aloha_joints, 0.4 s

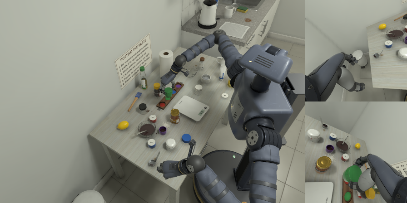R joints 117 81 -126 120 82 -44 12, 468 -312 946, -1 0 -100, 87 50 -1, 50, tips 15 14 124, 23 78 125, 7 79 125, -10 43 56, -22 42 51. L joints 23 69 -19 132 61 -74 42, 449 269 966, -2 -13 -99, -99 14 0, 70, tips 15 -4 125, 24 -89 125, 6 -90 126, -10 -41 66, -21 -39 60. Torso joints 677. Base. Camera 441 720 1957, 9 -67 -73, -100 -6 -7
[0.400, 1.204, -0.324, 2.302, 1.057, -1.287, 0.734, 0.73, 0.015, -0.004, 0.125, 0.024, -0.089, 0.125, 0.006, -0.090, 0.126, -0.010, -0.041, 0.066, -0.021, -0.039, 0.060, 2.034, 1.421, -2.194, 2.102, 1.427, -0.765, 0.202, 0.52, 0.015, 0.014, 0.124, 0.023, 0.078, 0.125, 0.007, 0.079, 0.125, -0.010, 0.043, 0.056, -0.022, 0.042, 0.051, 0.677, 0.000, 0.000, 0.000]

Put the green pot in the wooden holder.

[0.463, 1.144, -0.418, 2.296, 0.891, -1.393, 0.735, 0.73, 0.016, -0.004, 0.124, 0.024, -0.090, 0.125, 0.006, -0.090, 0.125, -0.010, -0.041, 0.066, -0.021, -0.039, 0.059, 1.915, 1.434, -2.159, 1.762, 2.059, -0.843, -0.874, 0.36, 0.018, 0.051, 0.115, 0.022, 0.061, 0.122, 0.006, 0.062, 0.120, -0.011, 0.042, 0.056, -0.021, 0.041, 0.052, 0.677, 0.000, 0.000, 0.000]
